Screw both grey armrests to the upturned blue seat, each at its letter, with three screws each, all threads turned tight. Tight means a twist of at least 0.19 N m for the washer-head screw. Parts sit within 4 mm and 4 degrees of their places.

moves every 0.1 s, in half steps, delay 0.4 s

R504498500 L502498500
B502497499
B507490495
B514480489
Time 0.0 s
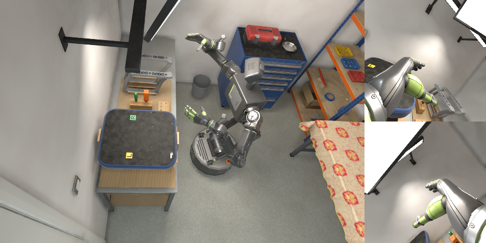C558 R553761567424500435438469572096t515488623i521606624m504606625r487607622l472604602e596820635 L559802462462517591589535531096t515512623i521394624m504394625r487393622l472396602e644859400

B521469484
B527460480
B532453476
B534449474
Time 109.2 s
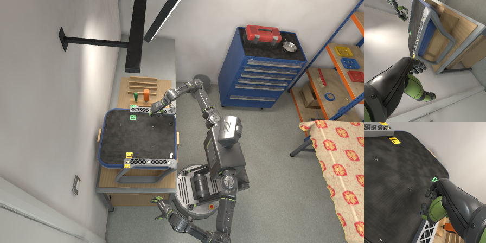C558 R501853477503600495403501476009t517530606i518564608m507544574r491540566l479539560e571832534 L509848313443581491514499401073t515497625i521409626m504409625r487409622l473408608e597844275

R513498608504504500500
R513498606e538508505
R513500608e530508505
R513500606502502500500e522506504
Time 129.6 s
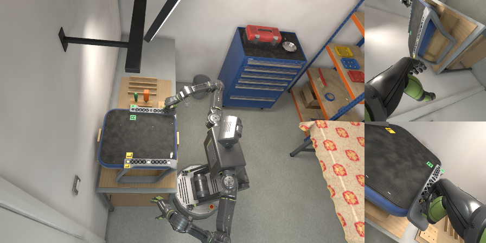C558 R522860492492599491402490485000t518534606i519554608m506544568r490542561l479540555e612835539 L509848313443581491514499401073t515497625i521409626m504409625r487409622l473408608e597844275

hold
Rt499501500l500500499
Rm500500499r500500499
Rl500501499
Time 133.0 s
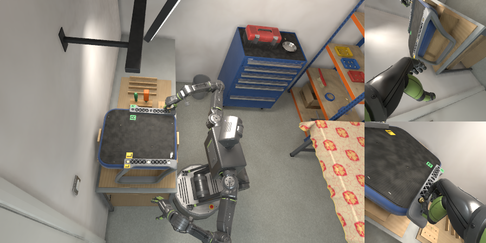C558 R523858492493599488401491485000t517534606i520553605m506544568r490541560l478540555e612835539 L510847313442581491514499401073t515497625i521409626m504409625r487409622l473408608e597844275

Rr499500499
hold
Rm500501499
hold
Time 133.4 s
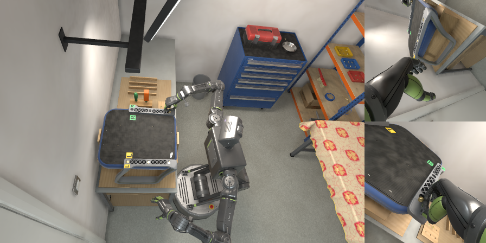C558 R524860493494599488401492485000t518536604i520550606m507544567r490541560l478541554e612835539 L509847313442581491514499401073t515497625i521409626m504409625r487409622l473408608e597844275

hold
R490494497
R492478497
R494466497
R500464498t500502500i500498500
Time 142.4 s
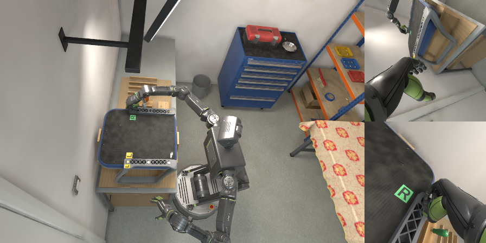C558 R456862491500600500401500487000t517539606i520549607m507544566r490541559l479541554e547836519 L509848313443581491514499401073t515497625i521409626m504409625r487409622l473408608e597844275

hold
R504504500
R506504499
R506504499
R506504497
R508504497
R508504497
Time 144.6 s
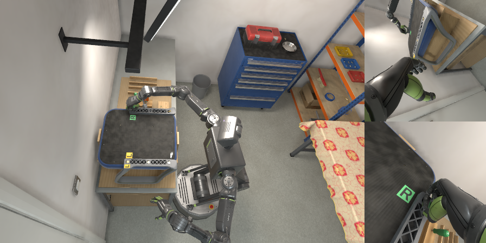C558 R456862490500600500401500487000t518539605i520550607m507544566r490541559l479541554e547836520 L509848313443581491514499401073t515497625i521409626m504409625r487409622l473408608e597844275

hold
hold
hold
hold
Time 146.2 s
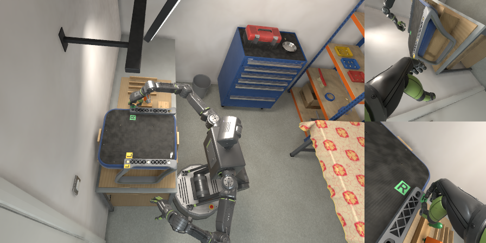C558 R464853497500600501401500487005t518532607i518562607m506543573r490539563l479538557e553834524 L508848313443581491514499401073t515497625i521409626m504409625r487409622l473408608e597844275

R571500583500498498500
R571502583
R571508581500498500500
R569522578500498500500
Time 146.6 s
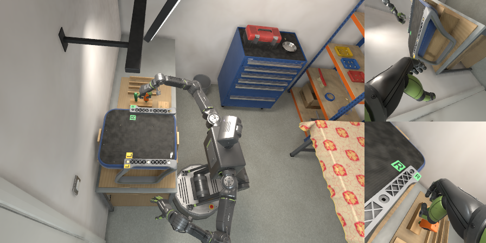C558 R479854515500600500401500486008t517530606i518564608m506544574r490540565l479538559e570835534 L509848313443581491514499401073t515497625i521409626m504409625r487409622l473408608e597844275

R566536574e571498510
R556554565
R547572554500502500500
R536588541
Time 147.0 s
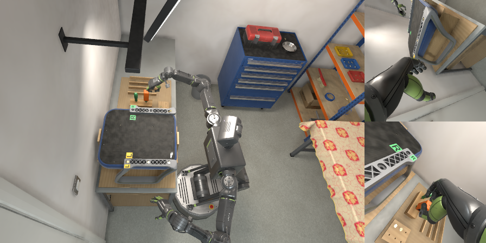C558 R494855532500600500401500485009t517530606i518564608m506544574r490540566l479539560e586833538 L509848313443581491514499401073t515497625i521409626m504409625r487409622l473408608e597844275

R526596526500502500500
R513602513500504500500
R506604505
R502604500502504500500
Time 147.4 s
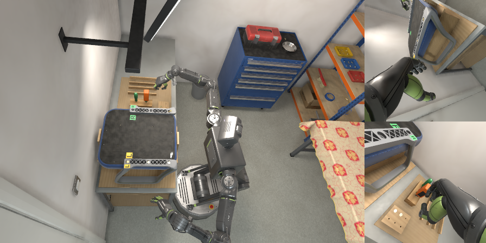C558 R506866547500600500401500485009t517530606i518564608m506544574r490540566l479539560e601833539 L509848313443581491514499401073t515497625i521409626m504409625r487409622l473408608e597844275

R502604498502504500500
R500604496500504500500
R500600498500504500500
R500590498
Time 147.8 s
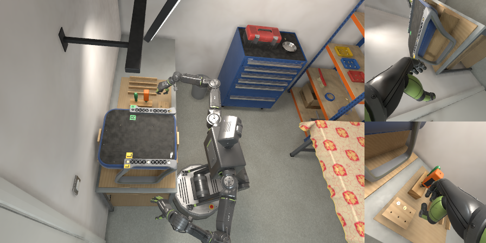C558 R510888551501600500401501487009t517530606i518564608m506544574r490540566l479539560e605832539 L509848313443581491514499401073t515497625i521409626m504409625r487409622l473408608e597844275

R502576498502502500500
R502560500
R500542500
R500520498
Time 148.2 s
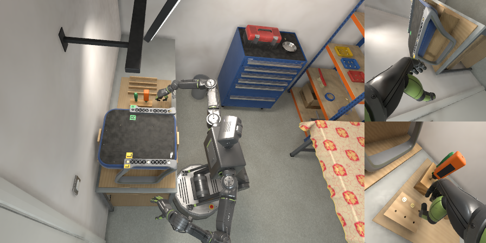C558 R510911551501600500400501490009t517530606i518564608m506544574r490540566l479539560e599834540 L509848313443581491514499401073t515497625i521409626m504409625r487409622l473408608e597844275

hold
R502498498
hold
hold
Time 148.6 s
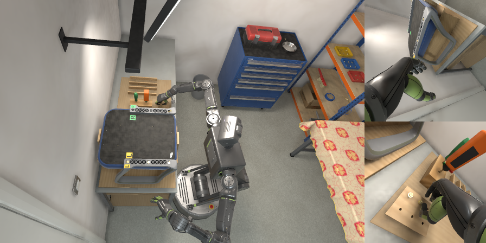C558 R510925551501600500400501491009t517530606i518564608m506544574r490540566l479539560e593836539 L509848313443581491514499401073t515497625i521409626m504409625r487409622l473408608e597844275

hold
hold
R498498498
R498498496
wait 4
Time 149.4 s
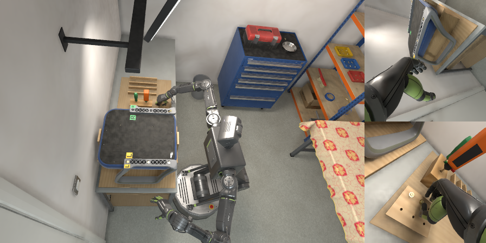C558 R510926551501600500400501491009t517530606i518564608m506544574r490540566l479539560e593836539 L509848313443581491514499401073t515497625i521409626m504409625r487409622l473408608e597844275

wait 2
R502504502
R502510504
R500514502
R500512502
R500508502
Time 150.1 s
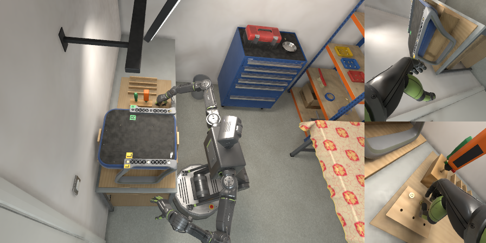C558 R509926551501600500400501491009t517530606i518564608m506544574r490540566l479539560e593836539 L509848313443581491514499401073t515497625i521409626m504409625r487409622l473408608e597844275

R500500500
hold
Rt500505500i500495500
hold
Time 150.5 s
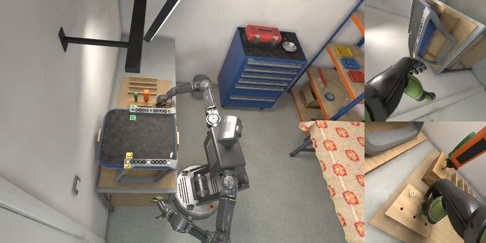C558 R510929552501600501400501491009t517530606i518564608m506544574r490540566l479539560e591837539 L509848313443581491514499401073t515497625i521409626m504409625r487409622l473408608e597844275

hold
Rt500502500i501495500
Ri501495500
Rt500501500i501495500
Rt500498499i500499499
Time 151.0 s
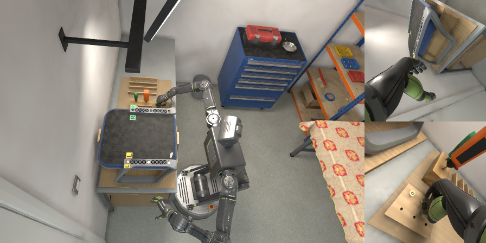C558 R509930552501600500400501491004t517534606i518560608m506544574r490540566l479539560e590837539 L509848313443581491514499401073t515497625i521409626m504409625r487409622l473408608e597844275

Rt500501498i500498498m500500498r500500498l500500499
Rm500500497r500500497l500500497
Rt500503499i500497499m500500497r500500497
Rm500500497r500500497l501500497
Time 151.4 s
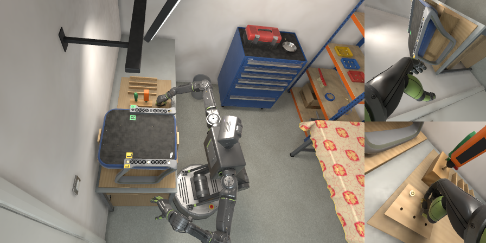C558 R509929552501600501400501491000t517535607i519556608m506544575r490540566l479539560e590837539 L509848313443581491514499401073t515497625i521409625m504409625r487409622l473408608e597844275

Rm500500497r500500497l501501498
Rm500500497l500501498
Rm500500497r500501498l500501498
R500500496
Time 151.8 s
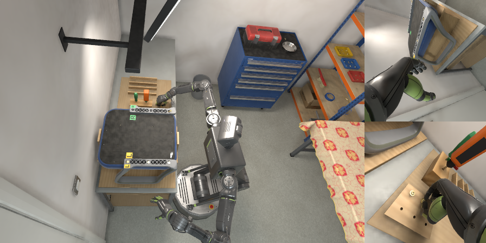C558 R509929552501600500400501491000t517535605i519555607m506544572r490540563l478539557e590837539 L509848313443581491514499401073t515497625i521409626m504409625r487409622l473408608e597844275

hold
hold
R500496496
R500486496
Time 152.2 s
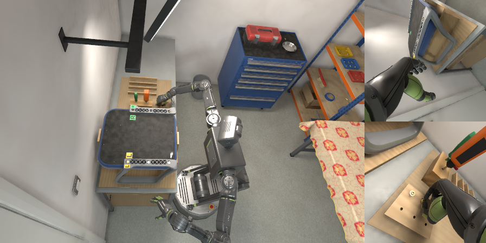C558 R509929552501600500400501491000t517535606i519555607m506544568r490541560l479540554e590837539 L509848313443581491514499401073t515497625i521409626m504409625r487409622l473408608e597844275

R502472498
R502460500
R502450500e530494505
R502432498e536494503
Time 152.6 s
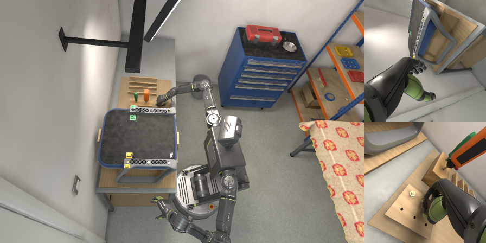C558 R509929551501600500400501491000t517535606i519555607m506544567r490541559l479541554e590837539 L509848313443581491514499401073t515497625i521409626m504409625r487409622l473408608e597844275

R500412500
R500398500
R502394498
R502390498
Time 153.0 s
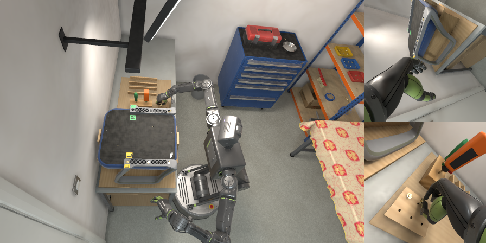C558 R509922551501600501400501491000t517535606i519555607m506544567r490541559l479541554e595836539 L509848313443581491514498401073t515497625i521409626m504409625r487409622l473408608e597844275

R500390500498500500500
R498390498
R496392496
R491392487
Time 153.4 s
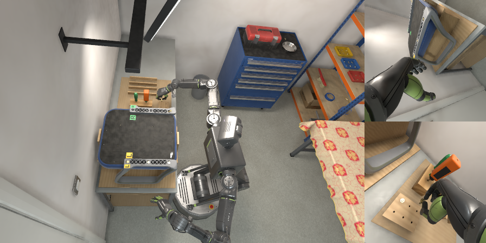C558 R509902551501600501400501491000t517535606i519555607m506544567r490541559l479541554e603833539 L509848313443581491514499401073t515497625i521409626m504409625r487409622l473408608e597844275

R484396478500498500500
R471404465500494500500
R458414452500490500500
R447432437500488500500
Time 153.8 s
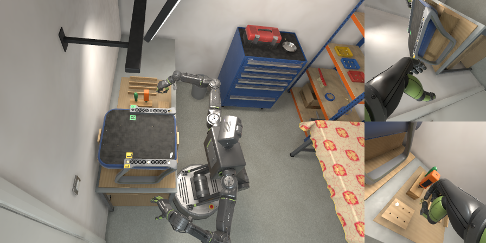C558 R509879551501600500400501491000t517535606i519555607m506544567r490541559l479541554e605832539 L509848313443581491514498401073t515497625i521409626m504409625r487409622l473408608e597844275

R440450428500488500500
R435466422500486500500
R431480420500486500500
R431492418500484500500
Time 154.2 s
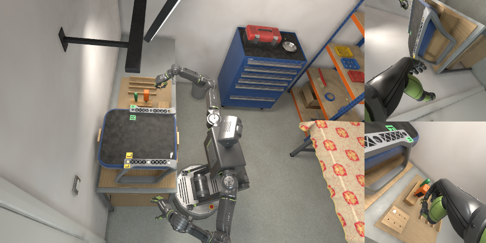C558 R503858544501600500401501487000t517535606i519555607m506544567r490541559l479541554e596832539 L509848313443581491514498401073t515497625i521409626m504409625r487409622l473408608e597844275

R431496416500484500500e422500473 Le500502500
R431498418500486502500e424498469
R431496418500486502500e423496461
R433498418500484500500
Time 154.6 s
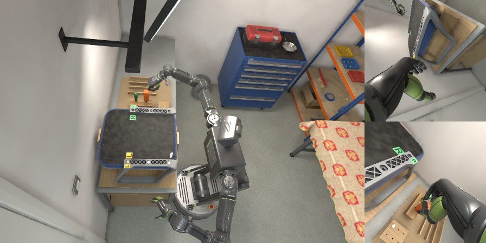C558 R489851528501600500403501477000t517535606i519555607m506544567r490541559l479541554e578834537 L509848313443581491514498401073t515497625i521409626m504409625r487409622l473408608e597844275

R433496418502484502500
R436498424502486502500
R446500431500488500500
R465508445500492500500
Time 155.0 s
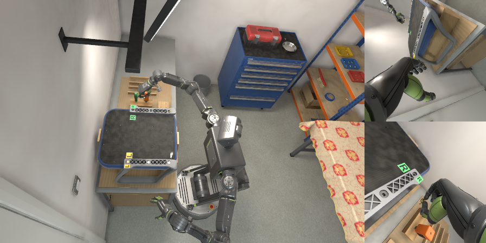C558 R473851511501600500406501466000t517535606i519555607m506544567r490541559l479541554e561834530 L508848313443581491514498401073t515497625i521409626m504409625r487409622l473408608e597844275

R483516460
R496512480
hold
hold
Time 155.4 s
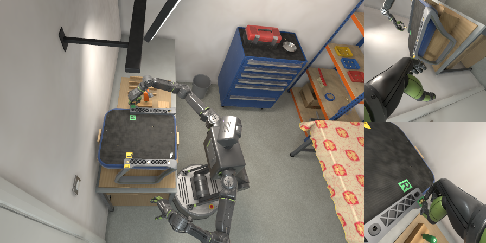C558 R459851495501600500410501456000t517535606i519555607m506544567r490541559l479541554e546833519 L508848313443581491514499401073t515497625i521409626m504409625r487409622l473408608e597844275

hold
hold
hold
hold
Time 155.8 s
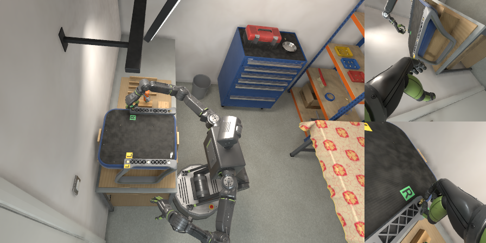C558 R457854489501600501411501455000t517535606i519555607m506544567r490541559l479541554e544834516 L509848313443581491514499401073t515497625i521409626m504409625r487409622l473408608e597844275

R504498502
hold
R504498502
hold
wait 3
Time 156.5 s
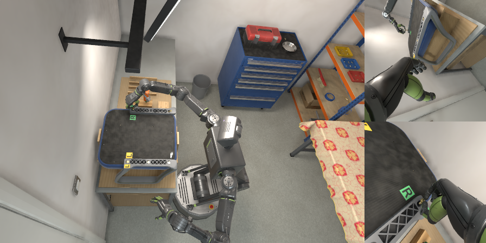C558 R457854489501600501411501455000t517535606i519555607m506544567r490541559l479541554e544834517 L509848313443581491514499401073t515497625i521409626m504409625r487409622l473408608e597844275

hold
R502498500494498501500
R500500502490500501500
R499502506488500501500
R499502506488500501500
R500502504490500499500
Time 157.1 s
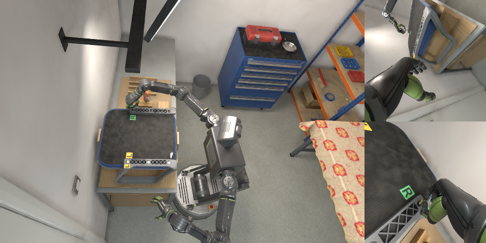C558 R457854490501600500411501455000t517535606i519555607m506544567r490541559l479541554e544834517 L509848313443581491514499401073t515497625i521409626m504409625r487409622l473408608e597844275

R500504502490500499500
R500506500
R502510502
R502512500
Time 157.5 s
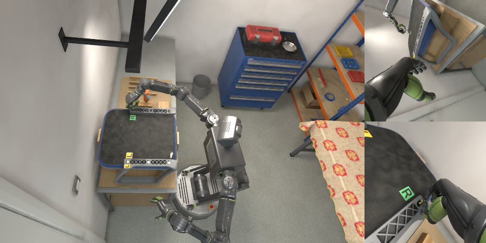C558 R456854490500600491411496455000t517535606i519555607m506544567r490541559l479541554e545836517 L509848313443581491514499401073t515497625i521409626m504409625r487409622l473408608e597844275

R502512500
R502512500
R504512500
R504510498
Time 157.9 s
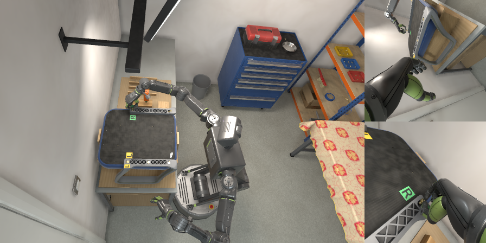C558 R456857490501599488411495455000t517535606i519555607m506544567r490541559l479541554e545837518 L509848313443581491514499401073t515497625i521409626m504409625r487409622l473408608e597844275

R502506500
R502504500
R502504500
hold
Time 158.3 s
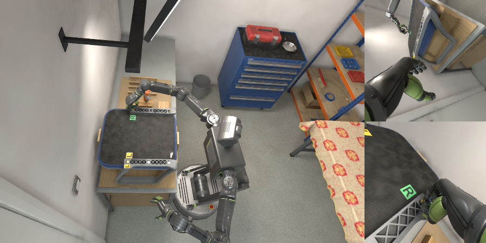C558 R456860490501599488411495455000t517535606i519555607m506544567r490541559l479541554e545838518 L509848313443581491514499401073t515497625i521409626m504409625r487409622l473408608e597844275

hold
hold
hold
hold
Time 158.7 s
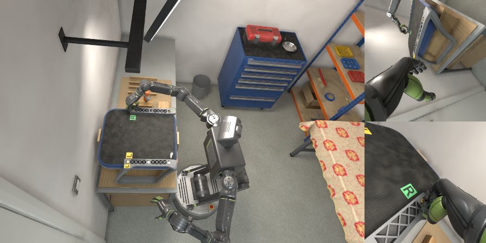C558 R456861490500599488411495455000t517535606i519555607m506544567r490541559l479541554e546839518 L509848313443581491514499401073t515497625i521409626m504409625r487409622l473408608e597844275

R502500498
R502502498m500500499
Rt500501500i500499500
Rt500499500i500501500m500500501
